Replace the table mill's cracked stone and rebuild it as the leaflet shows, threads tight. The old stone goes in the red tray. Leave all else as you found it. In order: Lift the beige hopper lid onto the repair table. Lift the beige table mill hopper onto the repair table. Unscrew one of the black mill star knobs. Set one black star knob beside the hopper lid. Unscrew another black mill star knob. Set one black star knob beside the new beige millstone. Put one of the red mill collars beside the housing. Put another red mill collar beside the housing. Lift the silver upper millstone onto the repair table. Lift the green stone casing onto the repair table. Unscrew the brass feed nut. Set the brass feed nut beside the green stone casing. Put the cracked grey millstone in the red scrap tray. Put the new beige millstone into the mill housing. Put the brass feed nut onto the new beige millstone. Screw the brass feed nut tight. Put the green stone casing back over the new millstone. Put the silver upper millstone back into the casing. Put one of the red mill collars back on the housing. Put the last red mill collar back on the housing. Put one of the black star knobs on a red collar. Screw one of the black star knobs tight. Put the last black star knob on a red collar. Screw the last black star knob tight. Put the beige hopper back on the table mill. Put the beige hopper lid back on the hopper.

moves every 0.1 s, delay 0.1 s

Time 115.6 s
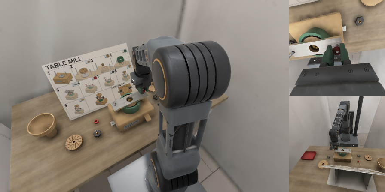C549 R497623369500600500585500552021e517535295

R511479501
R529489503
R545504504
R551518505
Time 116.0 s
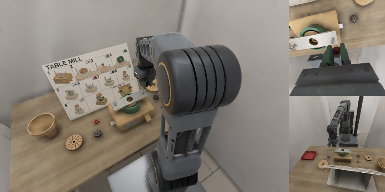C549 R506616370500600500585500552021e520534292

R547529505
R537537503
R525540502
R512541501
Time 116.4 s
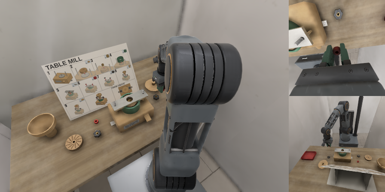C549 R524629372499600500585501552021e522536300

R504540500
R500540500
R500539500
R500538500
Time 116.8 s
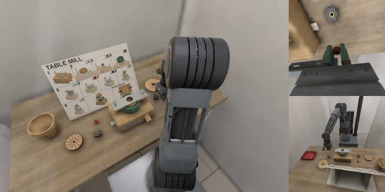C549 R526649372500600500585500552021e523540311

R500533500
R500526500
R500519500
R500512500
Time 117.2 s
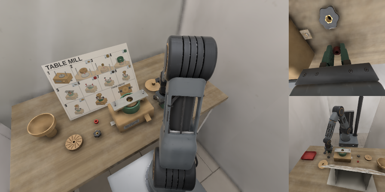C549 R526660372500600500585500552021e523544320

R500507499
hold
R500501500
hold
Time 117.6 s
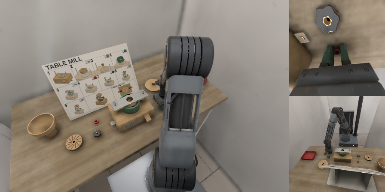C549 R526663372500600500585500552021e523545321

hold
R499501500500500500540
R499501500500500500540
R500501500500500500540
R500501500500500500540
R500501500500500500540
hold
